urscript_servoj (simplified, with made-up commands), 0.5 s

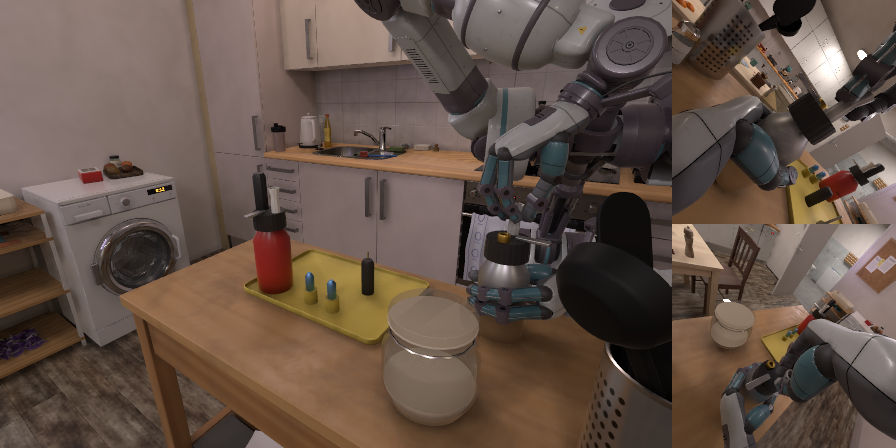R joints -3 146 51 130 107 -97 151, 534 -191 218, 0 -1 -100, 24 -97 1, 6, tips 18 42 153, 30 63 152, 6 73 156. L joints 63 25 -61 128 2 -38 125, 547 -236 82, -2 -100 -8, -100 2 0, 44, tips 22 -21 152, 30 -89 154, 6 -82 153. Torso joints 382. Base. Camera 1152 -271 409, -88 -33 -34, -34 94 -3
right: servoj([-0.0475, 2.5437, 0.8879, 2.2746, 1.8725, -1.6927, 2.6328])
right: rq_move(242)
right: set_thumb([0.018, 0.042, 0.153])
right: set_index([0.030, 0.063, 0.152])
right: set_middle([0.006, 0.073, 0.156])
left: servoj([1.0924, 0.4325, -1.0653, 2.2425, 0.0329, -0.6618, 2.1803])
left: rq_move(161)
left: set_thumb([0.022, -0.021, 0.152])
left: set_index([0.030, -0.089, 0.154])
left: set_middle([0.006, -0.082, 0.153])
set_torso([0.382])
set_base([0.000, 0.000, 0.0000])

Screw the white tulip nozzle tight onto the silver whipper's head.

right: servoj([-0.0421, 2.5228, 0.9056, 2.2744, 1.8664, -1.7040, 2.5963])
right: rq_move(171)
right: set_thumb([0.022, 0.026, 0.152])
right: set_index([0.030, 0.087, 0.154])
right: set_middle([0.006, 0.086, 0.154])
left: servoj([1.0831, 0.4329, -1.0620, 2.2346, 0.0257, -0.6443, 2.1825])
left: rq_move(195)
left: set_thumb([0.020, -0.035, 0.151])
left: set_index([0.030, -0.079, 0.152])
set_base([0.000, 0.000, 0.0002])
